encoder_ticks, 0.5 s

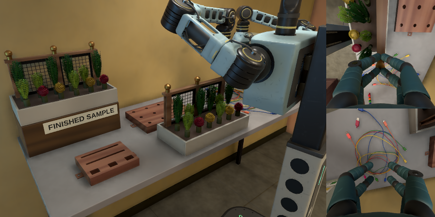R joints 107 82 -86 124 104 -106 -21, 361 -319 249, 0 1 -100, 42 91 0, 30, tips 19 -23 131, 19 23 131, -19 23 131, -19 -24 131. L joints 118 6 -94 102 -62 83 84, 317 -73 249, 0 -2 -100, 99 -17 0, 0, tips 18 7 130, 19 -6 130, -19 -9 130, -19 7 130. Torso joints 670. Base. Camera -248 900 552, 63 -66 -41, -73 -69 0
3268,2976,1065,3456,3236,846,1808,30,19,-23,131,19,23,131,-19,23,131,-19,-24,131,3395,2117,983,3212,1338,2989,3007,0,18,7,130,19,-6,130,-19,-9,130,-19,7,130,670,0,0,2048

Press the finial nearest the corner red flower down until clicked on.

3271,2976,1067,3457,3239,843,1810,30,19,-23,131,19,23,131,-19,23,131,-19,-24,131,3398,2117,984,3213,1339,2992,3008,6,18,11,131,19,-11,131,-19,-10,131,-19,9,131,669,0,0,2048
